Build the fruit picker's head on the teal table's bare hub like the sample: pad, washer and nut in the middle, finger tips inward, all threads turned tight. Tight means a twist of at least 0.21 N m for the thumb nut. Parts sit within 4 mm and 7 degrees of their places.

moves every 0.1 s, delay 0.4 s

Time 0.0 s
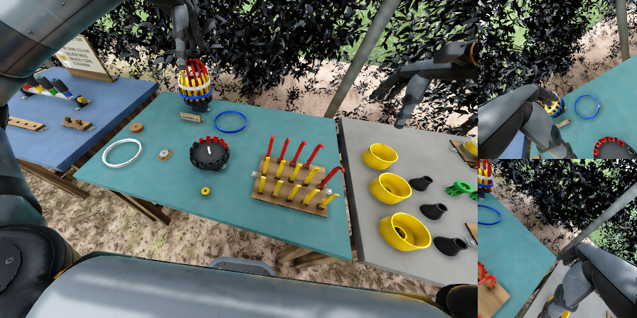C552 R596559338501600500512500599096t517487622i529606624m506607625r482607621e622520228 L470537362500600500490500401096t517513622i529394623m506393625r482393621e397534299

hold
R500498500 L500498500
R500492500e500492500 L500492500e500492500
R500484500e500483500 L500484500e500483500
R500477499e500478500 L500477499e500478500
R499473499e500479501 L499473499e501477501
R500475500e500479501 L500474500e501478501
R500479500e500480500 L500478500e501479500
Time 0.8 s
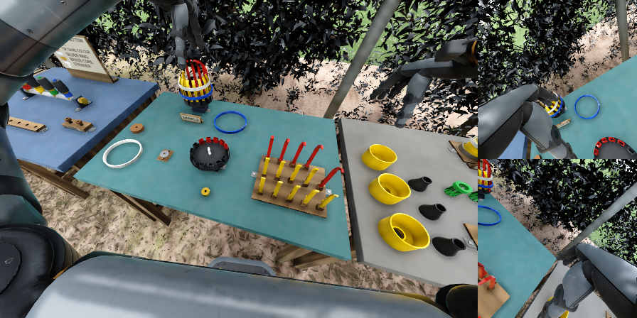C552 R596559338501600500512500599096t517487622i529606624m506607625r482607621e622521228 L470537362500600500490500401096t517513622i529394623m506393625r482393621e397534299

R500480500e500481500 L500481500e500480500
R500481500e500480500 L500481500e499481500
R500480500e500479500 L500480500e500480500
R500479500e500479500 L500479500e500479500
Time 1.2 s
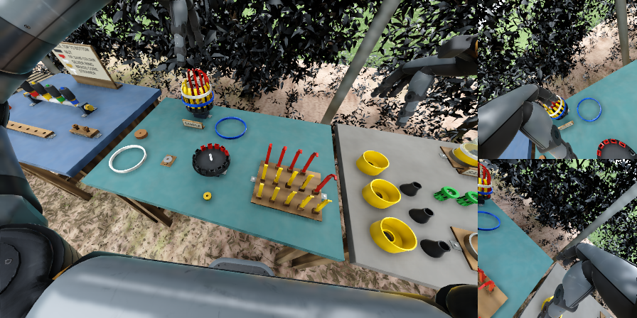C552 R596558338501600500512500599096t517487622i529606624m506607625r482607621e623521228 L470535362500600500490500401096t517513622i529394623m506393625r482393621e398534300

R500483500e500479499 L500483500e499480499
R500491500e500483499 L500491499e498486498
hold
hold
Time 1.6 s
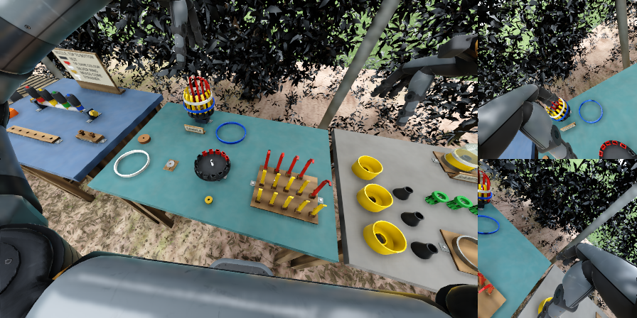C552 R596557338501600500512500599096t517487622i529606623m506607625r482607621e623521228 L470535362500600500490500401096t517513622i529394623m506393625r482393621e398534299

hold
R500499500 L500499501
hold
B500500498
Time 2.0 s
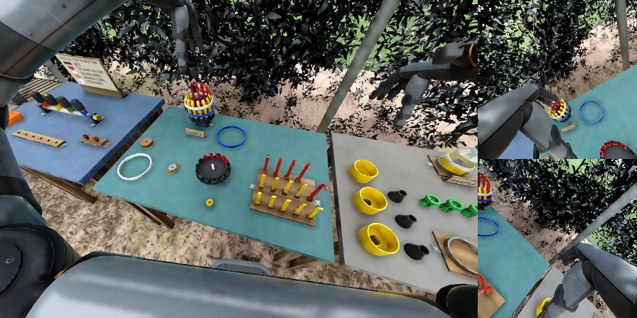C552 R596560338501600500512500599096t517487622i529606623m506607625r482607621e623520228 L470537362500600500490500401096t517513622i529394623m506393625r482393621e397534299

B500500493
B500500484
B500500475
R502500499 L502499499 B500500466
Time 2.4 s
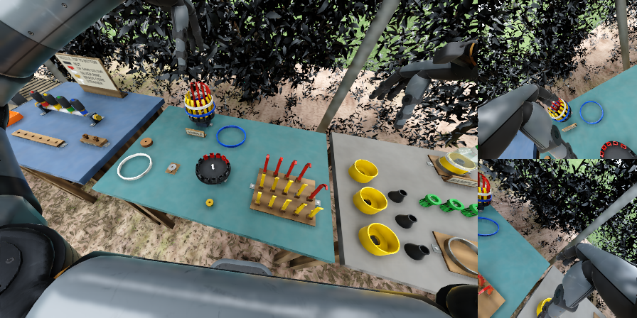C552 R596559338501600500512500599096t517487622i529606623m506607625r482607621e622520228 L470537362500600500490500401096t517513622i529394623m506393625r482393621e397534299

B500500459
B500500453
L501500500 B500500446
B500500440
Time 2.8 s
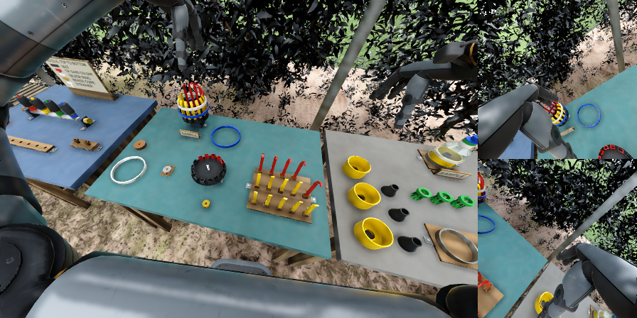C552 R596559338501600500512500599096t517487622i529606623m506607625r482607621e623520229 L470537362500600500490500401096t517513622i529394623m506393625r482393621e396534298

R501500499 B500500435
B500500430
B500500424
L501499499 B500500421
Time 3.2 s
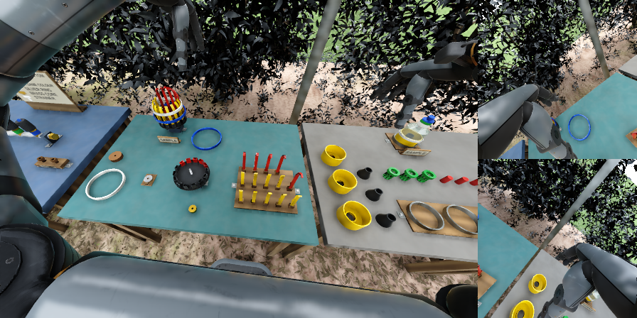C552 R596559338501600500512500599096t517487622i529606623m506607625r482607621e622520230 L470537362500600500490500401096t517513622i529394623m506393625r482393621e396534297

B500500419
B500500417
R500499499 L500500500 B500500416
B500500415
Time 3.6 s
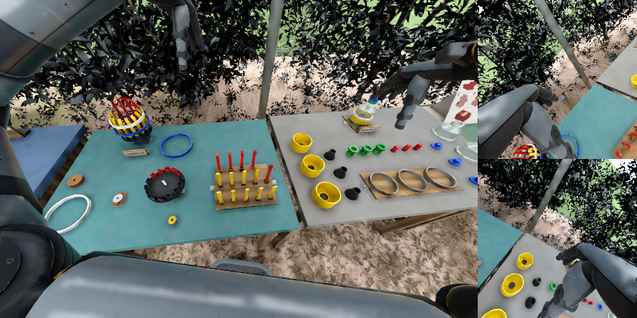C552 R596559337501600500512500599096t517487622i529606623m506607625r482607621e622519231 L470537362500600500490500401096t517513622i529394623m506393625r482393621e395534296

B500500416
B500500417
B500500420
B500500422
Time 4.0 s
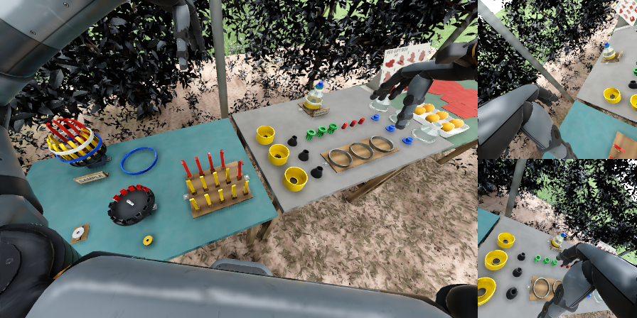C552 R596559337501600500512500599096t517487622i529606623m506607625r482607621e622519231 L471537362500600500490500401096t517513622i529394623m506393625r482393621e395534296

B500500426
B500500431
B500500437
B500500443
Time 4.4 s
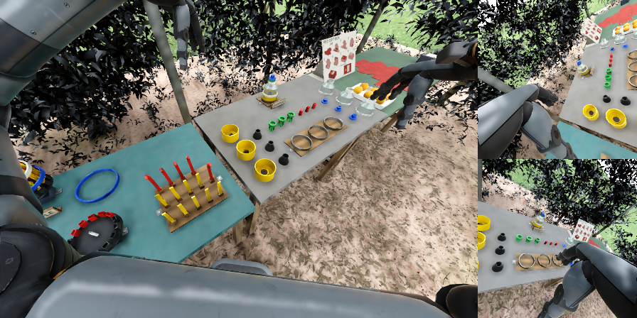C552 R596559337501600500512500599096t517487622i529606623m506607625r482607621e622519230 L471537362500600500490500401096t517513622i529394623m506393625r482393621e395534296

R499500501 B500500449
L498500500 B500500456
B500500463
B500500472
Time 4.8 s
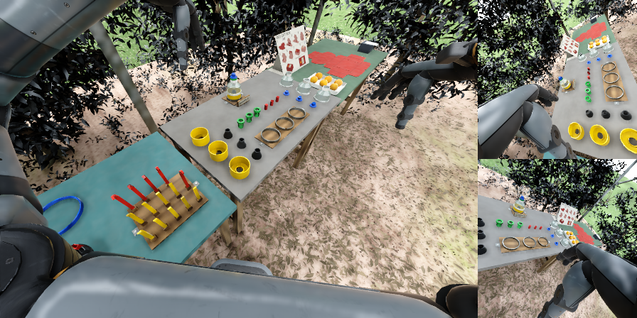C552 R596559337501600500512500599096t517487622i529606623m506607625r482607621e622519229 L471537362500600500490500401096t517513622i529394623m506393625r482393621e396534297

R498499500 B500500480
L498500499 B500500488
B498500495
B489500499
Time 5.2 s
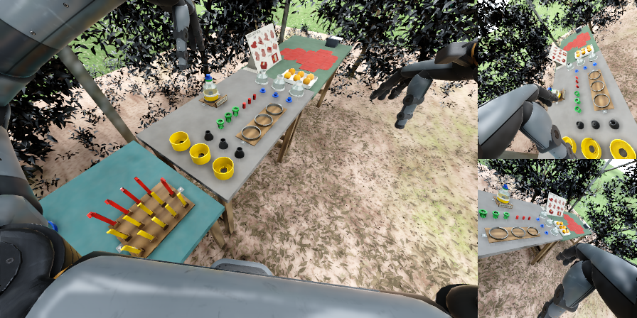C552 R596559338501600500512500599096t517487622i529606623m506607625r482607621e622519229 L470537362500600500490500401096t517513622i529394623m506393625r482393621e396534298

R499500500 B474500500
B459500500
B451500500
B452500500
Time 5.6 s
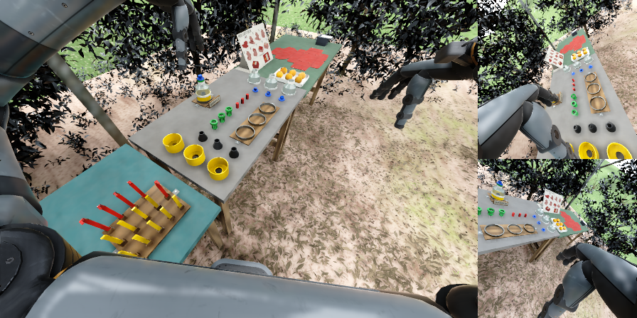C552 R596559338501600500512500599096t517487622i529606623m506607625r482607621e622520227 L470537362500600500490500401096t517513622i529394623m506393625r482393621e397534299

B461500500
B477500500
B493500501
B501500506
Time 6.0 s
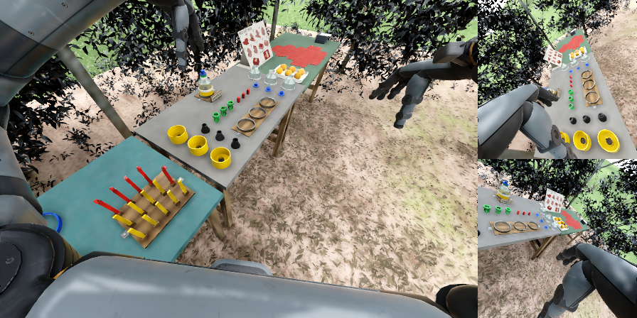C552 R596559338501600500512500599096t517487622i529606623m506607625r482607621e623520231 L470537362500600500490500401096t517513622i529394623m506393625r482393621e397534302

B502500515
L499499499 B500500525
B500500533
R497497497 L497498496 B499500540
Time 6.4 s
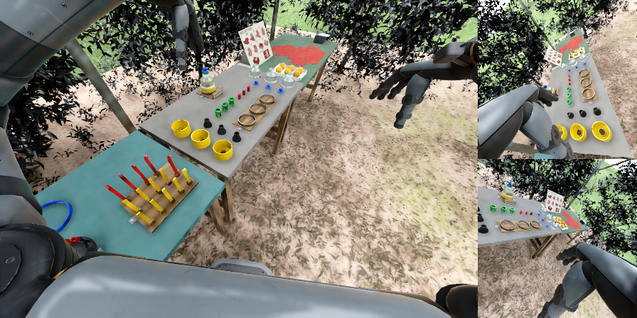C552 R596559338501600500512499599096t517487622i529606623m506607625r482607621e623520228 L470537362500600501490501401096t517513622i529394623m506393625r482393621e397534300

B500500546
B500500553
B500500559
R499500500 L498500499 B500500565
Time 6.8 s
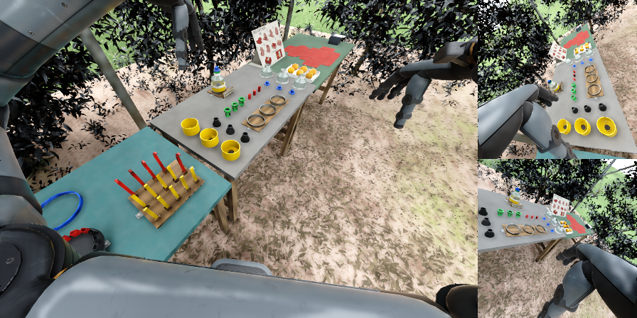C552 R596559338501600500512500599096t517487622i529606623m506607625r482607621e623520227 L470537362500600501490501401096t517513622i529394623m506393625r482393621e398534301

B500500569
L498499499 B500500574
B500500579
B500500581
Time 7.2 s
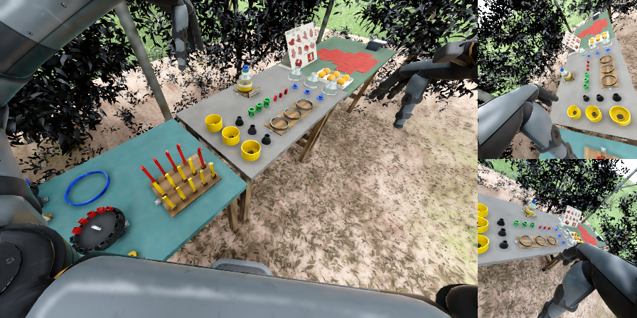C552 R595559338500600500512500599096t517487622i529606623m506607625r482607621e622520224 L470537362500600500490500401096t517513622i529394623m506393625r482393621e398534301

B500500583
R499499499 B500500584
B500500586
R499499500 B500500585
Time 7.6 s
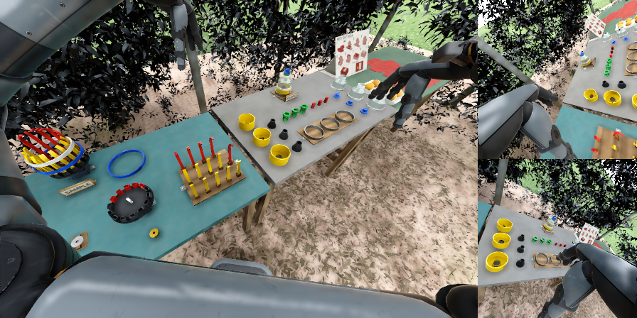C552 R595559338501600500512500599096t517487622i529606623m506607625r482607621e623520224 L470537362500600500490500401096t517513622i529394623m506393625r482393621e399534302

B500500583
B500500582
B500500579
B500500576
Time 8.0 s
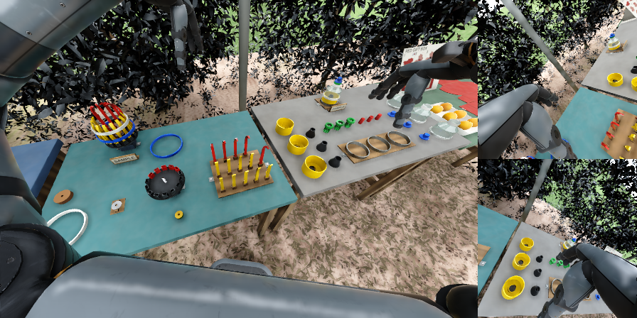C552 R595559338501600500512500599096t517487622i529606623m506607625r482607621e623520224 L470537362500600500490500401096t517513622i529394623m506393625r482393621e399534302

B500500571
R500500499 B500500566
B500500559
R501500499 B500500553
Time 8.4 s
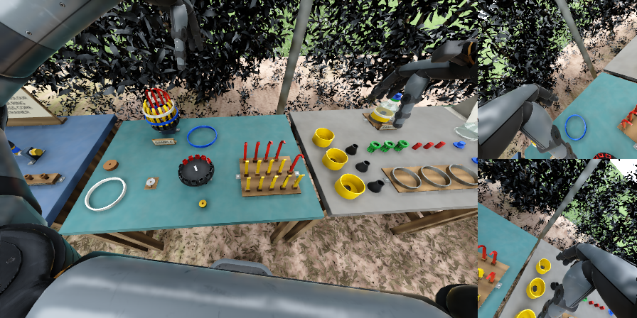C552 R595559338501600500512500599096t517487622i529606623m506607625r482607621e623521225 L470537362500600500490500401096t517513622i529394623m506393625r482393621e399534301

R501500499 B500500546
B500500539
R501500499 L501500500 B500500532
B500500524
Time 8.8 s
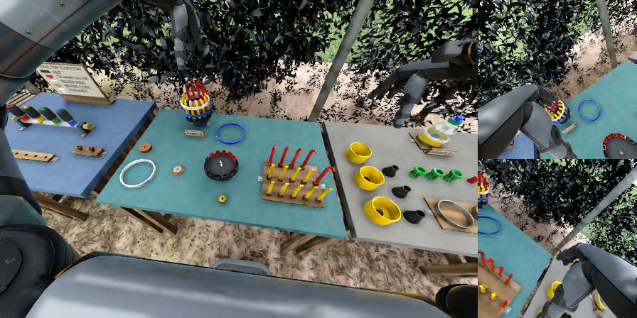C552 R595559338501600500512500599096t517487622i529606623m506607625r482607621e623521226 L470537362500600500490500401096t517513622i529394623m506393625r482393621e398534301

B500500516
R502500499 L502499499
hold
hold
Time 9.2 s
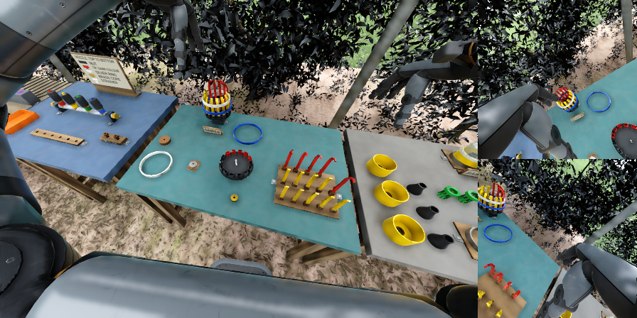C552 R596559338501600500512500599096t517487622i529606623m506607625r482607621e623520227 L470537362500600500490500401096t517513622i529394623m506393625r482393621e398534300

hold
hold
hold
hold
